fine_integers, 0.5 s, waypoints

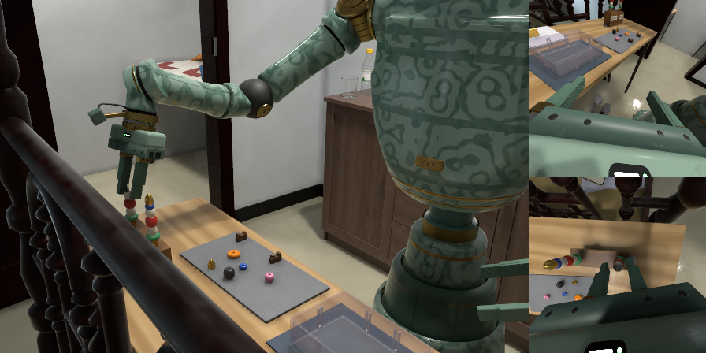R 610 -382 142, 31 4 -95, 14 -99 0, 31. L 355 212 75, 32 -87 -37, -94 -34 -2, 110. Base. Camera 1014 400 497, -66 -66 -36, -71 71 -1
61003,-38161,14224,-30759,-2124,-4986,3111,35463,21235,7505,17740,-12642,12190,11000,0,0,0

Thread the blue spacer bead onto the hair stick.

55640,-34800,14031,-30618,-2921,-5008,3411,35438,21229,7517,17739,-12644,12193,11000,-5,7,1
